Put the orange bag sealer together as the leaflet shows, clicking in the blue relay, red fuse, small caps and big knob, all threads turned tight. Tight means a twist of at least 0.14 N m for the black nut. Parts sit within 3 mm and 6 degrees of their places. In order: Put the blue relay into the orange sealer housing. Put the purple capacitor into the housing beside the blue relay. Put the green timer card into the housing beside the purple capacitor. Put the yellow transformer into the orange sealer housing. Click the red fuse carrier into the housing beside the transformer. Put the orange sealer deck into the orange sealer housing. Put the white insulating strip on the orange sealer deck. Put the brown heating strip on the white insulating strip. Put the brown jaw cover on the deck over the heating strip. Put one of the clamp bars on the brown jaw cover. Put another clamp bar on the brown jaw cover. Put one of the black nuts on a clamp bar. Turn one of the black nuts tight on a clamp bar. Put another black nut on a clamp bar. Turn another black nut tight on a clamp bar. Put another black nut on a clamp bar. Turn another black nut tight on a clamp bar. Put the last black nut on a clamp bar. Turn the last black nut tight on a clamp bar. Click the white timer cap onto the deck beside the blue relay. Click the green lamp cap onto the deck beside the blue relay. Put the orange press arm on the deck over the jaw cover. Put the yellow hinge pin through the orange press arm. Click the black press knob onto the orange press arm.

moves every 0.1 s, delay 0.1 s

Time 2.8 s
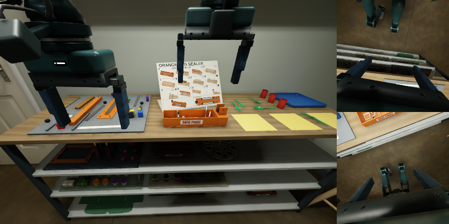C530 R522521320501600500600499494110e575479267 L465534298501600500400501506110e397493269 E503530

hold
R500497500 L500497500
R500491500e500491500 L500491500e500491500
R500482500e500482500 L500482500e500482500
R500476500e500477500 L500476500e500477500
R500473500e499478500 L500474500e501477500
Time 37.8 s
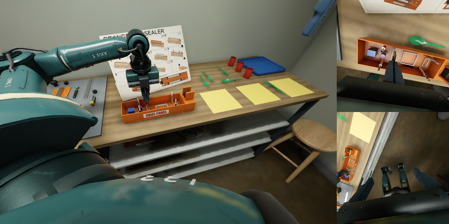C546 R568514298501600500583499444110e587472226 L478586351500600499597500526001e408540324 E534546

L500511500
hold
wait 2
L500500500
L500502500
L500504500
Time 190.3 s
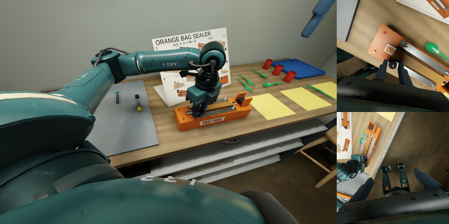C546 R569514298501600500583499444110e587472226 L530587332500600500583500556028e456545341 E534546

L500500500500494500500
L500500500500517500500
L500500500500536501500
L500500500500548501500
L500500500500553500500
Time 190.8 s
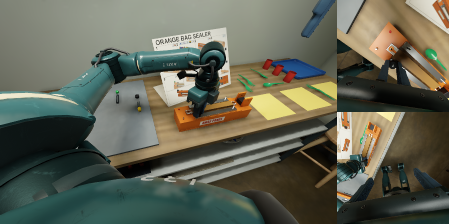C546 R568514298501600500583499444110e587472226 L530587332501600500573500569020e456545341 E534546

L500500500500554500500
L500500500500554500500
L500500500500554500500
L500500500500554500500
L500500500500554500500
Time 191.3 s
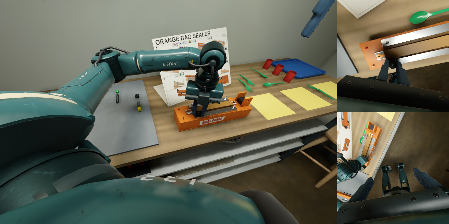C546 R568514298501600500583499444110e587472226 L530587332500600500595500470020e456545341 E534546

L500500500500554500500
L500500500500554500500
L500500500500555500500
L500500500500554500500
L500500500500554500500
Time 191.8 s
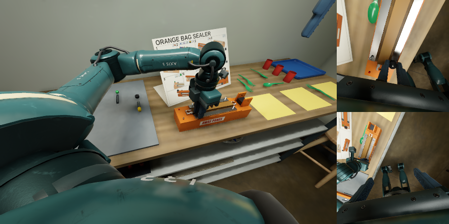C546 R569514298501600500583499444110e587472226 L530587332500600500528500404020e455544341 E534546

L500500500500554500500
L500500500500554500500
L500500500500554500500
L500500500500554500500
L500500499500554500500
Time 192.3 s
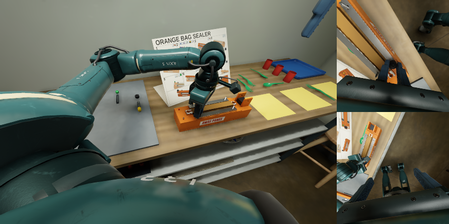C546 R569514298501600500583499444110e587472226 L530587332501600500436500423020e455544341 E534546

L500500499500554500500
L500500499500555500500
L500500499500555500500
L500500500500554500500
L500500500500554500500
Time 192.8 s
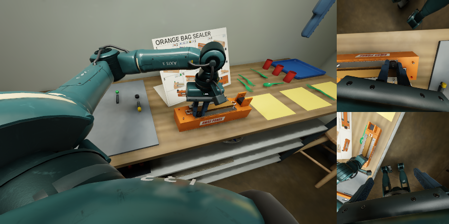C546 R569514298501600500583499444110e587472226 L530587332500600500401500511020e455543341 E534546

L500499500500554500500
L500499500500554500500
L501499500500551500500
L501499500500536500500
L500500500500482500500
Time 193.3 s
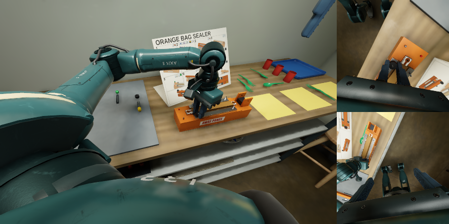C546 R569514298501600500583499444110e587472226 L529587332500600499452500588019e455543341 E534546

hold
hold
hold
hold
L500500499500508500490
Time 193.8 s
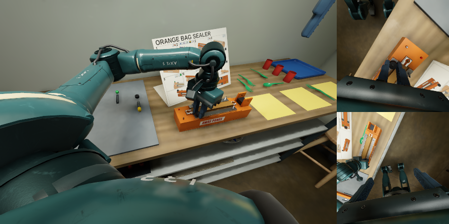C546 R568514298501600500583499444110e587472226 L529587332500600500439500579019e455543341 E534546

L500500499500516500500
L500500499500520500500
L500500499500519500500
L500500499500513500500
hold
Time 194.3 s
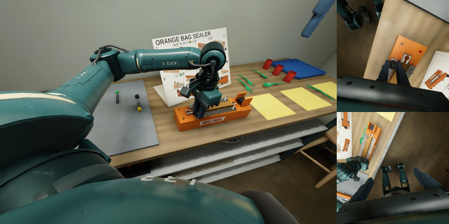C546 R568514298501600500583499444110e587472226 L529587332500600500461500592019e455543341 E534546

hold
L500500499500501500510
hold
L500500500
hold
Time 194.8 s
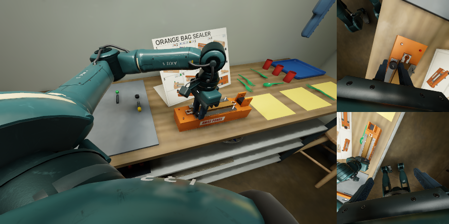C546 R569514298501600500583499444110e587472226 L529587331500600500464500593029e455543341 E534546

hold
hold
L496487503500496500500
L490476506500491500500
L479478511500486500500
L470488516500483500507
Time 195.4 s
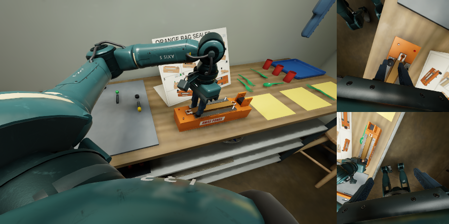C546 R569514298501600500583499444110e587472226 L527581333500600500456500590029e454541342 E534546

L465496520500481500500
L465499519500481500500
L465501519500481500500
L464501519500482500500
L464501520500482500500
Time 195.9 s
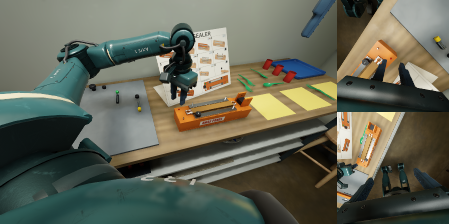C546 R569514298501600500583499444110e587472226 L508579343501600500429501570036e436540339 E534546

L465501520500481501500
L465501519500481501500
L464502519500481500500
L464502520500481500500
L465503520500481501500
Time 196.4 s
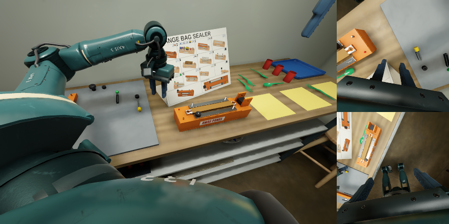C546 R569514298501600500583499444110e587472226 L489580353501600500409501542036e420539332 E534546

L465503519500482501500
L465504519500482500500
L465504519500481500500
L465505520501481500500
L465505520501481500500
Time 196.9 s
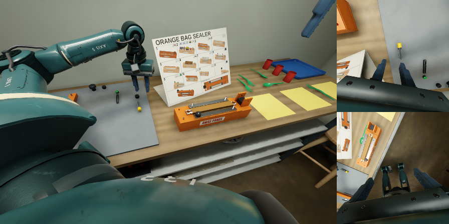C546 R569514298501600500583499444110e587472226 L471582364501600500400501508036e408539325 E534546

L465505519500481500500
L464504519500481501500
L465504519500482501500
L465504520500482500500
L465505520500481500500
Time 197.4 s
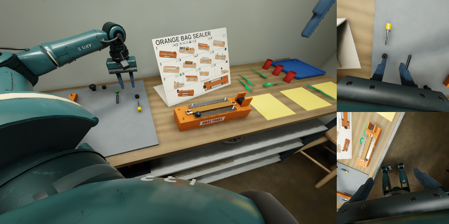C546 R569514298501600500583499444110e587472226 L454584373500600500403500478036e402538319 E534546

L465505519501481500500
L465505519501481501500
L465504519500481501500
L465504520500481500500
L465505520501482500500
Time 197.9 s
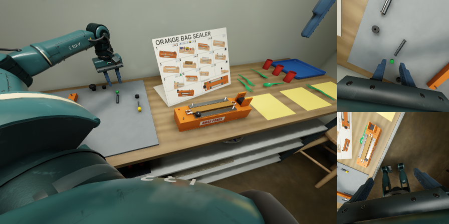C546 R568514298501600500583499444110e587472226 L433587384500600499418500442036e400538317 E534546

L465505519501482501500
L465505519500481501500
L465504519500482500500
Re500500499 L470504516500484500500e508498508
L476503513501487501500
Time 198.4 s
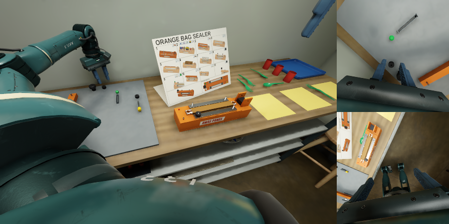C546 R569514298501600500583499444110e587472226 L415590394501600499442500419036e402539319 E534546

L487501508501493501500
hold
hold
hold
L501511501
L502522502
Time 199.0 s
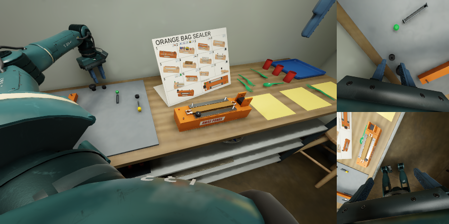C546 R569514298501600500583499444110e587472226 L410590397500600500449500414036e404538322 E534546

L502524502500500499500
L501520501
L500516500
L500513500
L500507500
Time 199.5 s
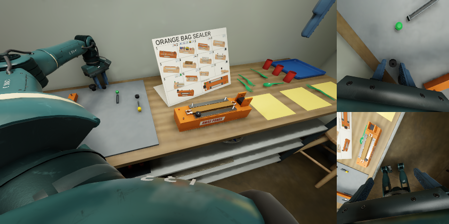C546 R568514298501600500583499444110e587472226 L411601397500600500449500414036e405540322 E534546

hold
hold
L500500500500500500464
hold
hold
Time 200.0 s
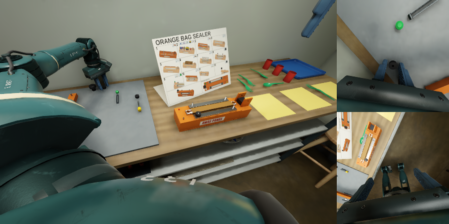C546 R569514298501600500583499444110e587472226 L411602397500600500449501414026e405541322 E534546

hold
hold
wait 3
L500484500
L500466500
L500452500
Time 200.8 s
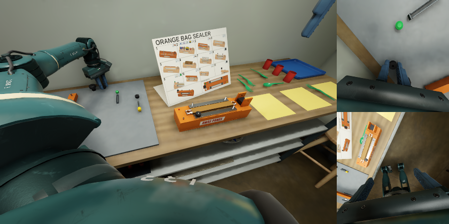C546 R569514298501600500583499444110e587472226 L411600397501600500449500414020e405540322 E534546

L503450499500501500500
L517458492500506500500
L533471485499510501500
L544485480499512501500
L550495478499513500500
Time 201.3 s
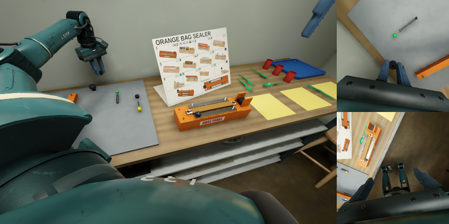C546 R569514298501600500583499444110e587472226 L418578394500600501443500418020e404536321 E534546

L552500476499513499500
L552501476500513499500
L551501476500513499500
L552501477499513499500
L552501477499513499500
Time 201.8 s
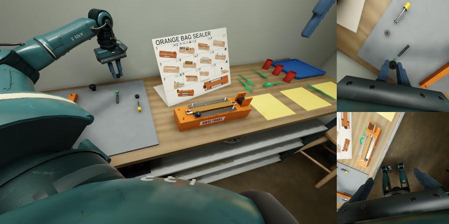C546 R568514298501600500583499444110e587472226 L444577382500600501425500434020e403537320 E534546

L552501477499513500500e513500512
L551501476500512500500e516499514
L551500477500512499500e520500515
L551501477500513499500e522501516
L551500477499513500500
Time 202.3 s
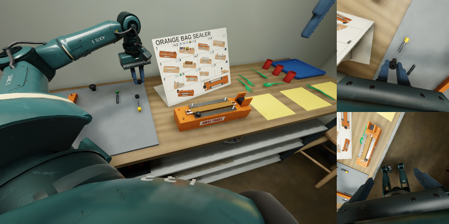C546 R569514298501600500583499444110e587472226 L471577370500600501412500453020e411537327 E534546

L551500477499513500500
L551500478500513500500
L550500477500513499500
L551500477500513499500
L551500477500512500500
